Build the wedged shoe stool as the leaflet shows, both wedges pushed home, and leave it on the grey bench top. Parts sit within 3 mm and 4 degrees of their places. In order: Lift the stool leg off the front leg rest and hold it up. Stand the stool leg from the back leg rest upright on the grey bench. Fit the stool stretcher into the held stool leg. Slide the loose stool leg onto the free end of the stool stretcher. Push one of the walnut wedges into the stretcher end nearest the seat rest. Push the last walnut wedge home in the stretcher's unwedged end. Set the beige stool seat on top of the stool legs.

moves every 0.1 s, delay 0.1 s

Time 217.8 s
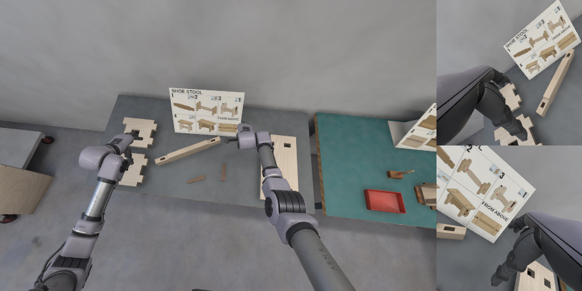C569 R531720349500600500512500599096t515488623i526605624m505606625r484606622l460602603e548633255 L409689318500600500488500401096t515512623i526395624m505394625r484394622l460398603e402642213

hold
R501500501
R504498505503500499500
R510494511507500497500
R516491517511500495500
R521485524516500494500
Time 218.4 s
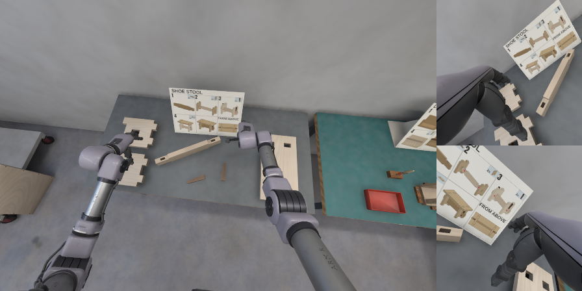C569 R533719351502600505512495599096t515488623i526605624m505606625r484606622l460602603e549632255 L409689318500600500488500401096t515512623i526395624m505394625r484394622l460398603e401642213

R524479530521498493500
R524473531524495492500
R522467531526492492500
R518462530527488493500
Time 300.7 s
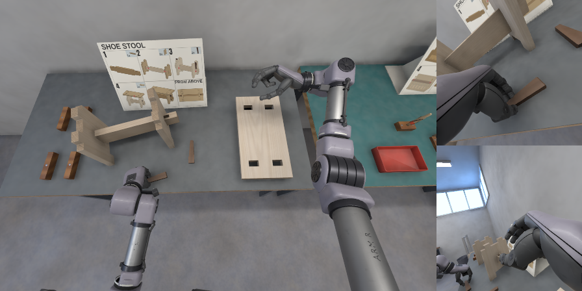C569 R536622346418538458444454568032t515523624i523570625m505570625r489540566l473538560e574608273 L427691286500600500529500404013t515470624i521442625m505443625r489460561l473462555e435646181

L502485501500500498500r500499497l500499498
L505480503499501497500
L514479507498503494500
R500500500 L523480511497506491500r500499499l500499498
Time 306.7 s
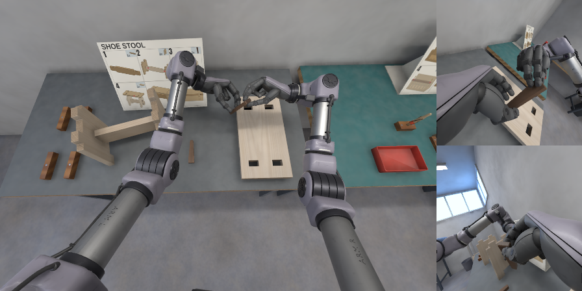C569 R527627340417533455445458572006t515536624i521557625m505557625r488542556l472539552e569621265 L516640344555546430432476431030t515478624i522433625m505434626r488458559l473461553e461616281

R503493500499502498500 L489483514t500499500r500500504l500501504
R507487500497504496500 L490476512t500498500r500500503
R513479500495506494500 L494466508
R517472500493508493500 L497460503l500500501
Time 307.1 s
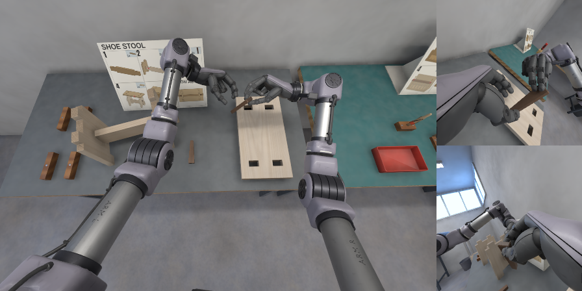C569 R528624340417534457446461574006t515536624i521557625m505557625r488543555l472540551e570622264 L511633349555546430432476430037t515480624i523428625m505428625r489460565l473463559e459610286

R519467501493509492500 L499456502
R517469500493509492500 L500459501
R513476500494507494500 L500469500
R508485500496504496500 L500479500
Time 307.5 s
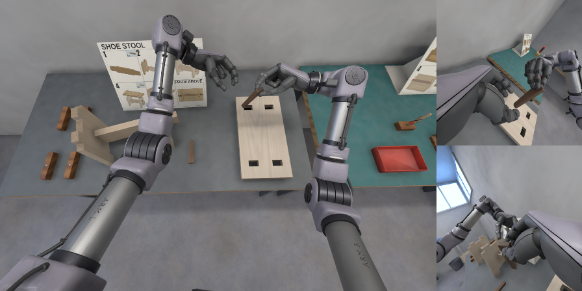C569 R535612340416540463452475584006t515536624i521557625m505557625r488544555l472540551e574623261 L511616350555546430432476430036t515479624i523428625m505428625r489460566l473463559e459606288

R504493500498502498500 L500491499
hold
L500500500
hold
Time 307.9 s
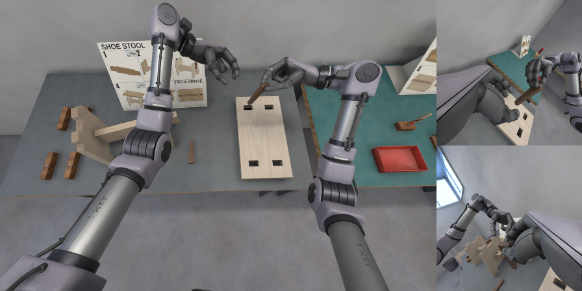C569 R538608340416542466454480587006t515536624i521557625m505557625r488544555l472540551e576623261 L511611350555546430432476431036t515479624i523428625m505428625r489460566l473463560e459604289

B500501501
B500505508
B501512521
B502521537
B502529551
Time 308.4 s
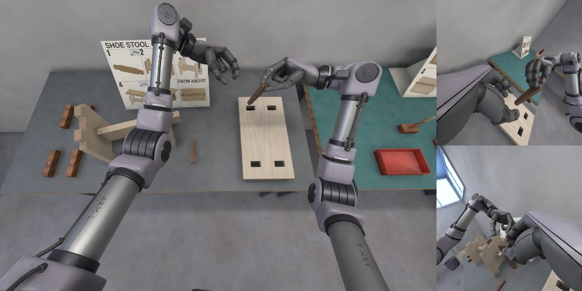C569 R538608340416542465454480587006t515536624i521557625m505557625r488544555l472540551e576623262 L511611350555546430432476431036t515479624i523428625m505428625r489460566l473463560e458604289

B502536564
B501540571
B501542574
B501542575
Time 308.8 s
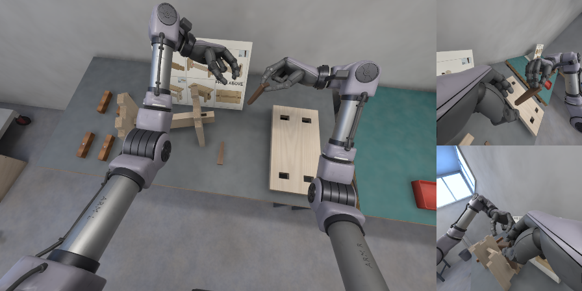C569 R538608341416542465454480586006t515536624i521557625m505557625r488544555l472540551e576623261 L511610351555546430432476430036t515479624i523428625m505428625r489460566l473463560e459604289

B502540573
B502536566
B502531555
B501523542
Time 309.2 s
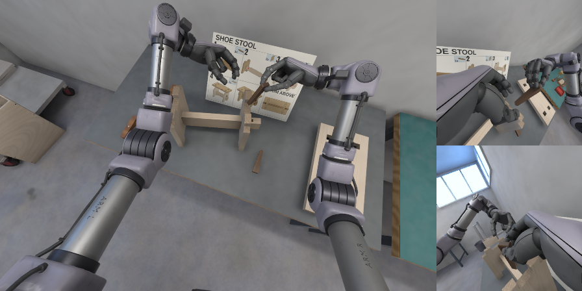C569 R537608341416541465454480586006t515536624i521557625m505557625r488544555l472540551e576623261 L510610351555546430432476430036t515479624i523428625m505428625r489460566l473463560e459604289

B501514526
hold
hold
hold
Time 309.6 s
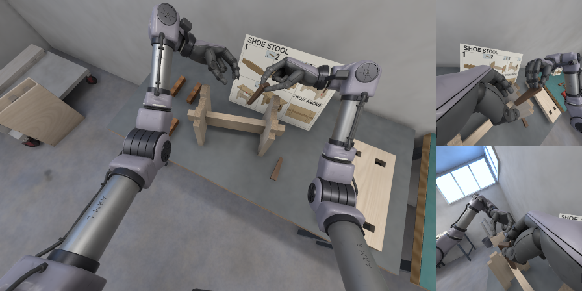C569 R537608340416541465454480586006t515536624i521557625m505557625r488544555l472540551e576623261 L511610350555546430432476430036t515479624i523428625m505428625r489460566l473463560e459604289

hold
hold
hold
hold
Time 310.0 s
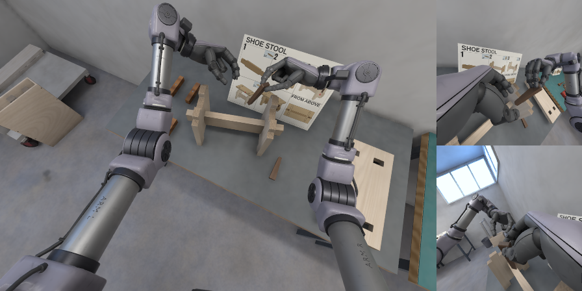C569 R538608340416542465454480587006t515536624i521557625m505557625r488544555l472540551e576623261 L511611350555546430432476431036t515479624i523428625m505428625r489460566l473463560e459604289

R501500500
R507499498499502500500
R517498496498504499500
R530497492497508497500
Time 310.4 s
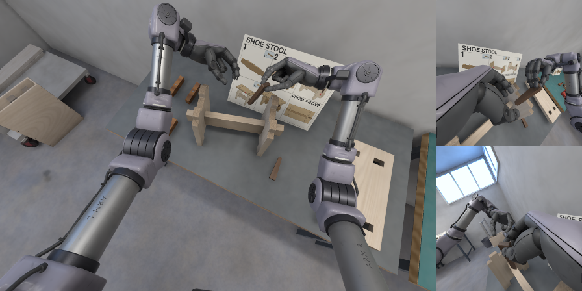C569 R539608340416541466455480587006t515536624i521557625m505557625r488544555l472540551e577623261 L511610350555546430432476431036t515479624i523428625m505428625r489460566l473463560e459604289

R541496489496511496500
R547499487495514496500
R548502488494516495500
R542509489494517494500
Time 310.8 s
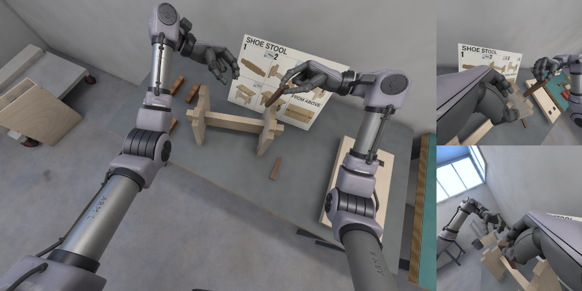C569 R554607337413544476468487594006t515536624i521557625m505557625r488544555l472540551e589625253 L511610350555546430432476431036t515479624i523428625m505428625r489460566l473463560e459604289

R532515491495518494500
R518522493495518494500
R507527495496518493500
R498532497497517492500
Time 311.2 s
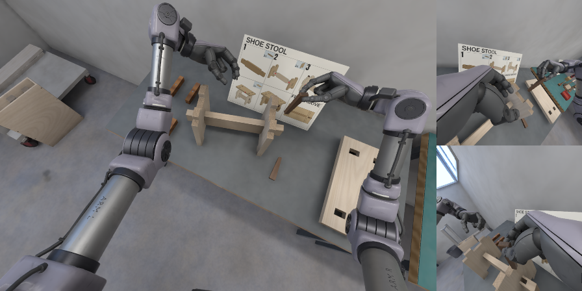C569 R568613334414551495492496600006t515536624i521557625m505557625r488544555l472540551e599628239 L511610350555546430432476431036t515479624i523428625m505428625r489460566l473463560e458604289

R492534499498516493500
R489532500498513494500t504528488i499484493m500484492
R488530501499509496500
R489524502499505497500
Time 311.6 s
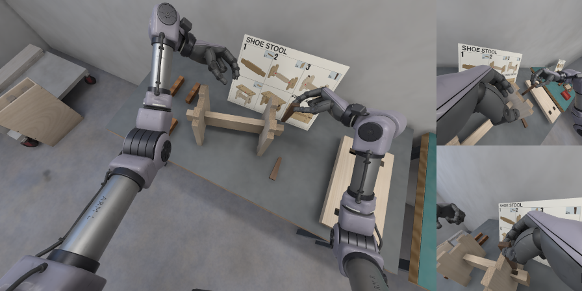C569 R566626334420559512514500599006t515536624i521557625m505557625r488544555l472540551e590638232 L511611350555546430432476431036t515479624i523428625m505428625r489460566l473463560e459604289

R491519502
R494512502
R496509501
hold
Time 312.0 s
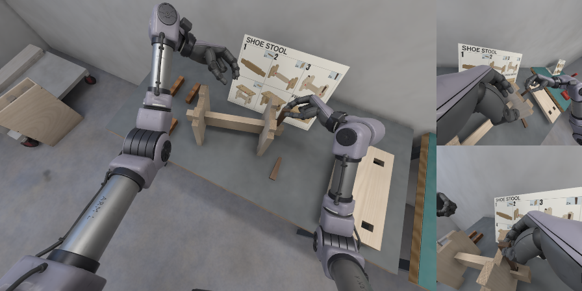C569 R562635334422561515519500598006t515536624i521557625m505556625r488544555l472540551e582642230 L511610350555546430432476431036t515479624i523428625m505428625r489460566l473463560e459604289

hold
hold
R499502500501500500500
R498505501502500500500
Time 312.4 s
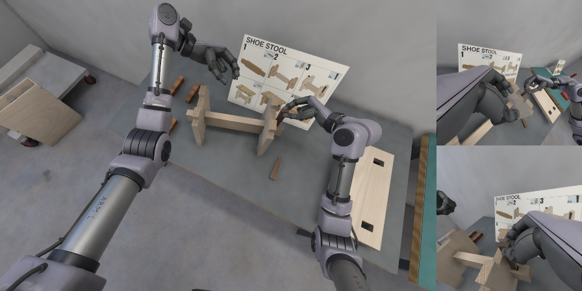C569 R562636334422561515519500598006t515536624i521557625m505556625r488544555l472540551e581642230 L511610350555546430432476431036t515479624i523428625m505428625r489460566l473463560e459604289

R498509501503499500500
R499511500
R500510500
R499507500501500501500
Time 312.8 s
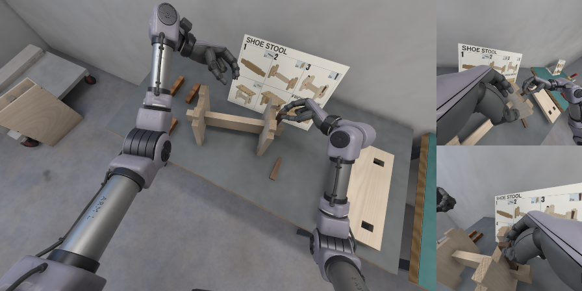C569 R561639335422561516518497598006t515536624i521557625m505556625r488544555l472540551e580643228 L511611350555546430432476431036t515479624i523428625m505428625r489460566l473463560e459604289

R499504500
R500502500500500500500
hold
hold
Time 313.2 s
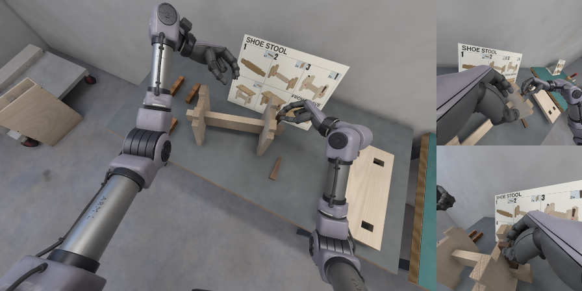C569 R561641335422560516518496598006t515536624i521557625m505556625r488544555l472540551e580644227 L511611350555546430432476431036t515479624i523428625m505428625r489460566l473463560e459604289

R500503500
R500508500
R500514500
R499518500
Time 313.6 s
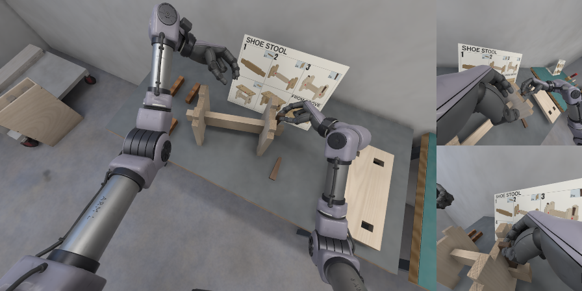C569 R561643335422560516518497598006t515536624i521557625m505556625r488544555l472540551e580644227 L511611350555546430432476431036t515479624i523428625m505428625r489460566l473463560e459604289

R499519500
R499519500
R500518500
R500517500
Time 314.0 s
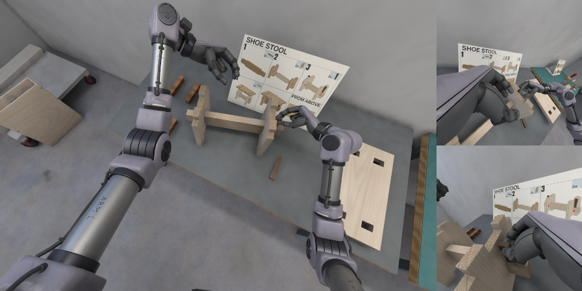C569 R561651335422560516518496598006t515536624i521557625m505556625r488544555l472540551e578645226 L511611350555546430432476431036t515479624i523428625m505428625r489460566l473463560e459604289

R500513500
R500511500
R500509500
R500507500
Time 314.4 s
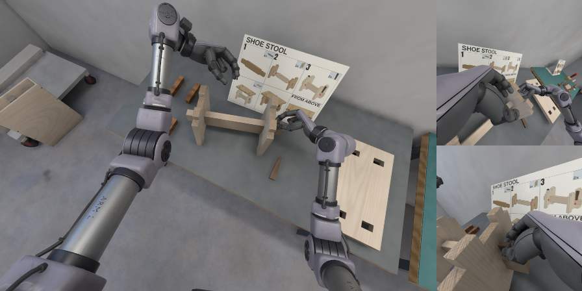C569 R561656335422560516518496598006t515536624i521557625m505556625r488544555l472540551e577646224 L511610350555546430432476431036t515479624i523428625m505428625r489460566l473463560e459604289

R500504500
R500502500
hold
R501501500
hold
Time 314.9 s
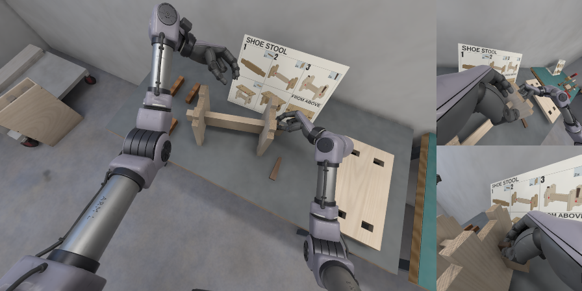C569 R560658335422560516518496598006t515536624i521557625m505556625r488544555l472540551e576646224 L511611350555546430432476431036t515479624i523428625m505428625r489460566l473463560e459604289

hold
Rt502522491i499488495m500488494
Rt500508498i500496499m500496498
Rt500499500i500501500m500501500
hold
Ri500501500m500501500
Rt500500499
R501498500t500498500i500503500m500503500
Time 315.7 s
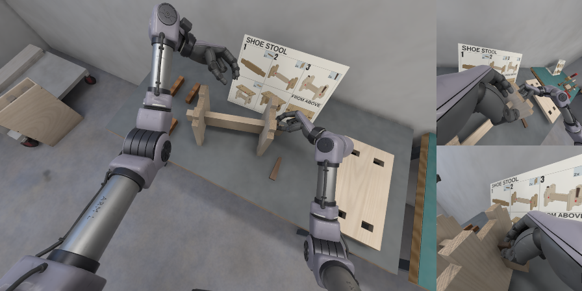C569 R561658335422560516518496598010t515533624i521559625m505559626r488544555l472540551e577646224 L511611350555546430432476431036t515479624i523428625m505428625r489460566l473463560e459604289

R503495499t500494500i501507500m500507500r500499503l500499502
R507489499t500491500i501509500m500510500r500499505l500499504
R511485498t500489500i501511500m500511500r500499505l500499505
R513481498t500491500i501509500m500510500r500499505l500499505
